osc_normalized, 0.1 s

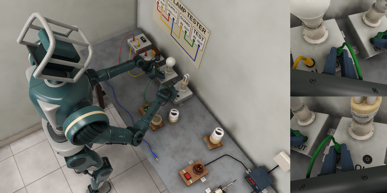R 647 -28 60, 66 40 -64, 51 -86 0, 11. L 646 81 62, 63 -36 -68, -51 -86 -1, 11. Base. Camera -36 -734 1459, 31 44 -84, 86 -51 4

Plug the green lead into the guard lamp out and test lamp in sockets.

[0.000, 0.000, 0.000, 0.000, 0.000, 0.000, 0.42, -0.002, 0.000, -0.001, 0.000, 0.000, 0.000, 0.44, 0.000, 0.000, 0.000]
